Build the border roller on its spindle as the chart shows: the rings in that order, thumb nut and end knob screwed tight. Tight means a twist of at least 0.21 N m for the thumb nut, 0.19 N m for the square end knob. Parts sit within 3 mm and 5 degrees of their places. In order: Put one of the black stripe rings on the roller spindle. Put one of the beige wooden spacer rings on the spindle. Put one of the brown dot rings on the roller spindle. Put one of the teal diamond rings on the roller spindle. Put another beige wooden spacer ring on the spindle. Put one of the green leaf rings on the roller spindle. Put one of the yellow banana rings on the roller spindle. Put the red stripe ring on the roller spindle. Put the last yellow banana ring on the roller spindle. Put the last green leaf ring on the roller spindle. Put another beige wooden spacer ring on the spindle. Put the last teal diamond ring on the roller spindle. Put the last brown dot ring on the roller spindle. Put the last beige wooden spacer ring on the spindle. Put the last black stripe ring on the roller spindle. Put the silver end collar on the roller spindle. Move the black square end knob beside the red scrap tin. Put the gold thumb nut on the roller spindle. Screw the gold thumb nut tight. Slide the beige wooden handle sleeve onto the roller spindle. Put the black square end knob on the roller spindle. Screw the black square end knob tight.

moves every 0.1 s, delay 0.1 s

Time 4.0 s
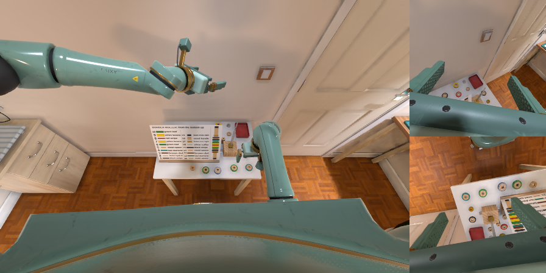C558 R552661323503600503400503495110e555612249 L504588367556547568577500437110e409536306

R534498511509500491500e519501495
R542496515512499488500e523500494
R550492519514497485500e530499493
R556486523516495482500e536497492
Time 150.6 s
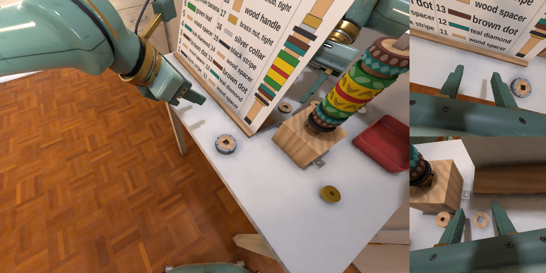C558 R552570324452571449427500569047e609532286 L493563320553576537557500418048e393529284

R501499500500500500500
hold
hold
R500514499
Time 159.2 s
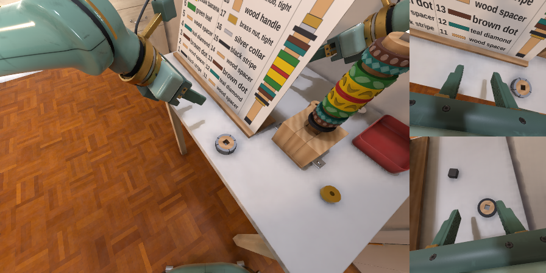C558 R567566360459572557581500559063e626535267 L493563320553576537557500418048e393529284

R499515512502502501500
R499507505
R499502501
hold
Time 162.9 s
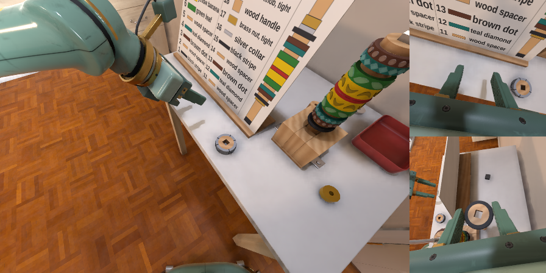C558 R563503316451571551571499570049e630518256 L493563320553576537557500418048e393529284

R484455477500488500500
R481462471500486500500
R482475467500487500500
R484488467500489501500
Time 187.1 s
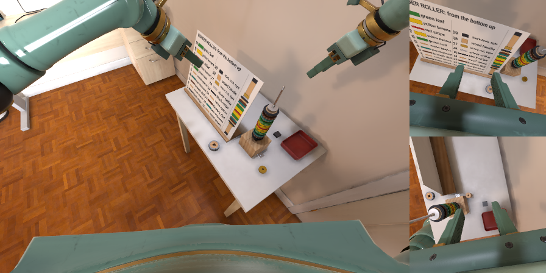C558 R580572354480593532585500553049e625542276 L492567360553576537557500418048e403542300

R498504494500497499500
R496511488499494499500
R494520481498491499500
R493526474497488498500
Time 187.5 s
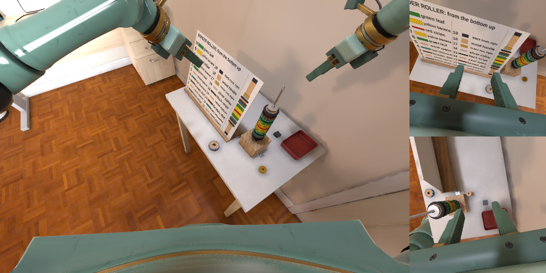C558 R578577349479594529580499560049e627543273 L492567360553576537557500418048e403542300

R492533469497485497500
R492538465496483497500
R494540464496483496500
R496541465496483496500
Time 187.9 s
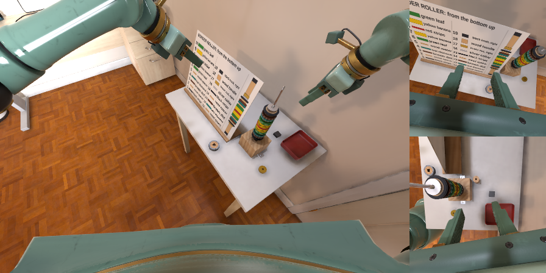C558 R575593335479596519563499577049e630545266 L492567360553576537557500418048e403541300

R497543467496483495500
R498544469496483495500
R496544472497483494500
R493543474497483494500
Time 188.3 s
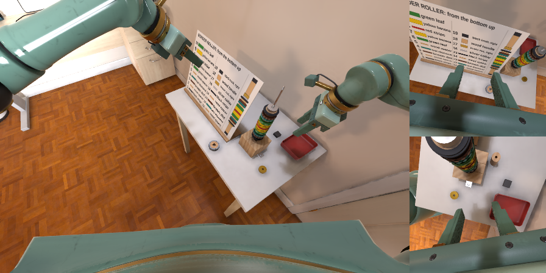C558 R574612322483598509541499591049e631549263 L492567360553576537557500418048e403541300

R488541477497483494500
R483539480498483493500
R478537483499483493500
R476536485499484493500
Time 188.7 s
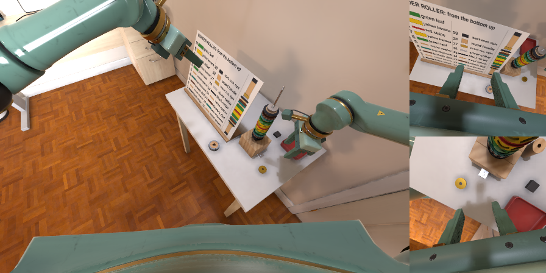C558 R567630313492600502516499599049e626557268 L492567360553576537557500418048e403541300

R477532487499486494500
R480528490500488495500
R486522494500492497500
R492515496500496498500
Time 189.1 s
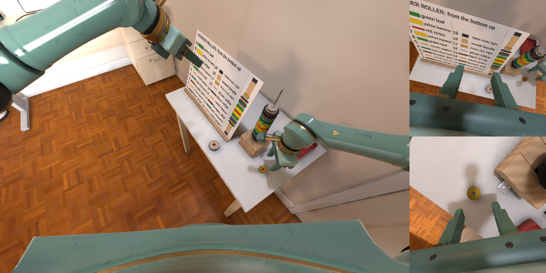C558 R559643309499600500499500600049e619566274 L492567360553576537557500418048e403541300

R496508498500498499500
hold
hold
hold
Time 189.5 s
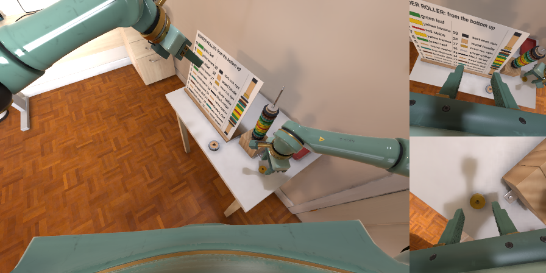C558 R558645308500600500497500600049e618567275 L492567360553576537557500418048e403541300

R500508500501498500500
R500517500501496500500
R500521499500496500500
R500520499500496500500
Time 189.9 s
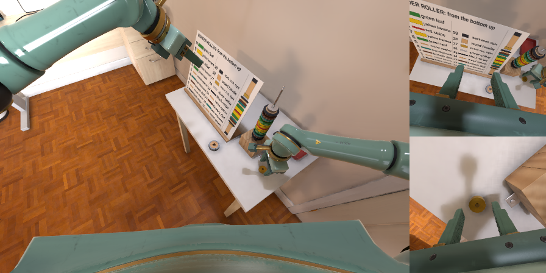C558 R558651308500600501493499600049e616570275 L492567360553576537557500418048e403541300

R500514500500497500500
R500508500500498500500
hold
hold
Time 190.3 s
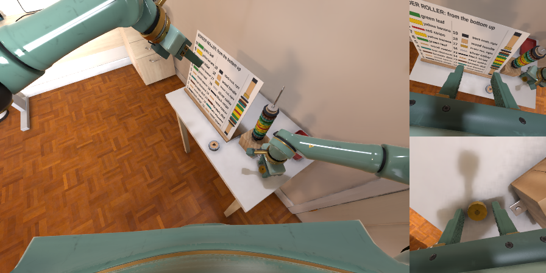C558 R558655308500600500489500599049e615572275 L492567360553576537557500418048e403541300

R499499500500500500460
R500499500500500500460
R500499499500500500460
R500500499500500500490
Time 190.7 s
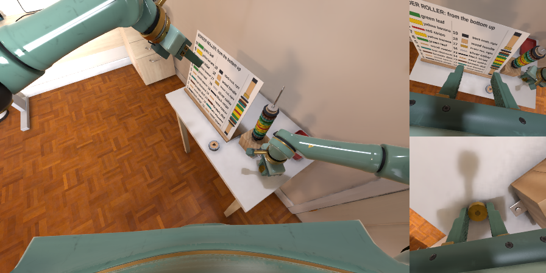C558 R557655308500600500489500599031e615572275 L492567360553576537557500418048e403541300

R500499500500500500490
R500496500501500500490
R500492500
R501484500500498500500
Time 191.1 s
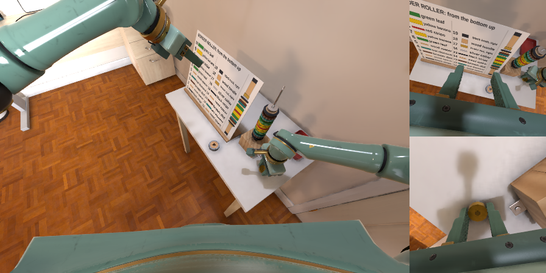C558 R557654308500600501489499599031e616571275 L492567360553576537557500418048e403541300

R502476500499496500500
R503466502500493500500
R504458503500490500500
R506453504499486500500
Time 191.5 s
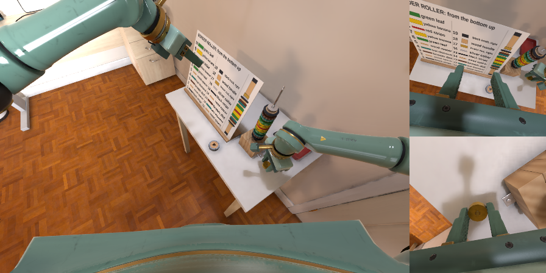C558 R559637309500600501477499597031e620564275 L492567360553576537557500418048e403541300

R507450505499483500500
R506449506500482500500
R506449506500482500500
R505449507499482500500
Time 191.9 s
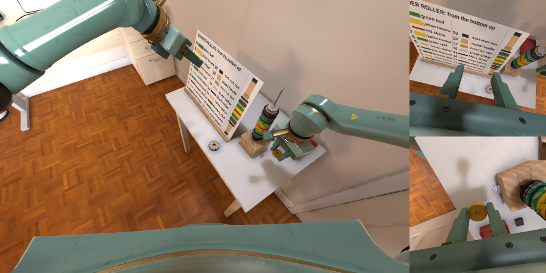C558 R562618312499600502455498589031e624552275 L492567360553576537557500418048e403541300

R504449508499482499500
R502448510500482499500
R501448511500483500500
R500448512499483500500
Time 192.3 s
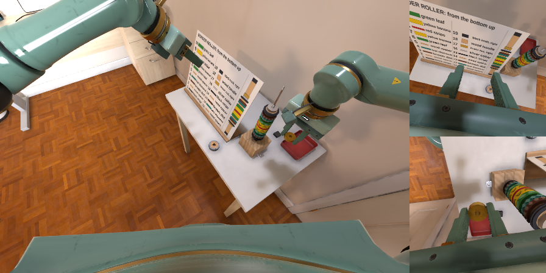C558 R563594316500600501431499572031e625542277 L492567360553576537557500418048e403541300

R499449514499483500500
R496450517500483500500
R493452521500483499500
R490456526500482499500
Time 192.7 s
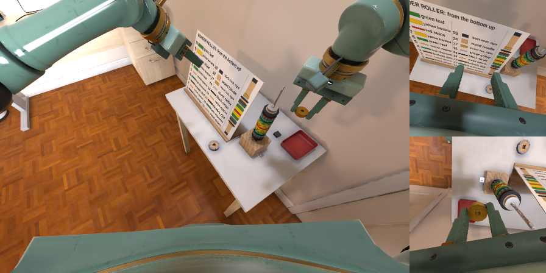C558 R561572324500600501414500552031e621532283 L492567360553576537557500418048e403541300

R487462530500482500500
R486473532500484500500
R487484530501487500500
R490495522501491500500
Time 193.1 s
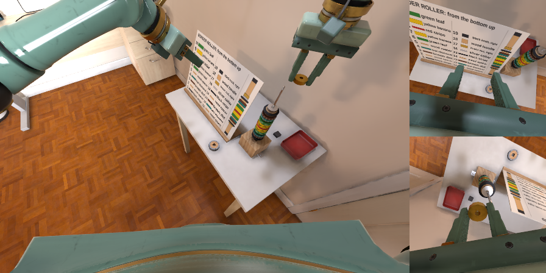C558 R555562337500600500405500532031e611523292 L492567360553576537557500418048e403541300

R493502513501495500500
R497504506
hold
hold
